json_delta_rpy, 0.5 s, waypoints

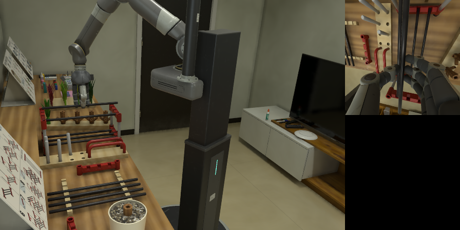R 521 285 247, -16 8 -98, 88 -43 -18, 8, tips 0 -17 175, 30 15 178, 0 15 178, -30 14 178. Base. Camera -872 1225 846, 59 -72 -36, -75 -65 6

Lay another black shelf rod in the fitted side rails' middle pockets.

{"arm": {"position": {"x": 24.5, "y": -12.7, "z": -22.5}, "rotation": {"roll": -0.4, "pitch": -0.2, "yaw": 0.0}, "grip": 0.00, "thumb": {"thumb_x": 0.0, "thumb_y": 9.2, "thumb_z": -4.1}, "index": {"index_x": 0.0, "index_y": -5.1, "index_z": -1.7}, "middle": {"middle_x": 0.0, "middle_y": -5.1, "middle_z": -1.8}, "ring": {"ring_x": 0.0, "ring_y": -5.1, "ring_z": -1.7}}}
